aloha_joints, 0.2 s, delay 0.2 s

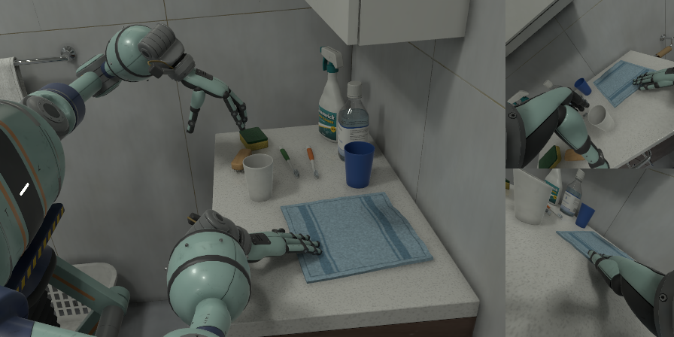R joints 75 16 -97 109 -153 69 -96, 492 102 835, 10 15 -98, 91 38 15, 31, tips 56 104 74, 27 145 95, 5 155 101, -17 145 96. L joints 38 86 -10 137 80 -87 47, 401 344 1062, -1 0 -100, -100 0 1, 96, tips 15 12 123, 21 -106 124, 4 -106 125, -13 -107 122. Torso joints 354. Camera 463 -610 1479, 1 87 -49, 100 -5 -7
[0.668, 1.493, -0.176, 2.394, 1.401, -1.522, 0.829, 1.00, 0.015, 0.012, 0.123, 0.021, -0.106, 0.124, 0.004, -0.106, 0.125, -0.013, -0.107, 0.122, 1.306, 0.285, -1.685, 1.910, -2.668, 1.202, -1.670, 0.32, 0.056, 0.104, 0.074, 0.027, 0.145, 0.095, 0.005, 0.155, 0.101, -0.017, 0.145, 0.096, 0.354]

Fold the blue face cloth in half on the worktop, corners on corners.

[0.669, 1.492, -0.176, 2.394, 1.401, -1.523, 0.828, 1.00, 0.015, 0.012, 0.123, 0.021, -0.106, 0.124, 0.004, -0.106, 0.125, -0.013, -0.107, 0.122, 1.277, 0.359, -1.718, 2.126, -2.729, 1.326, -1.587, 0.31, 0.056, 0.104, 0.074, 0.027, 0.145, 0.095, 0.004, 0.156, 0.098, -0.017, 0.144, 0.098, 0.354]
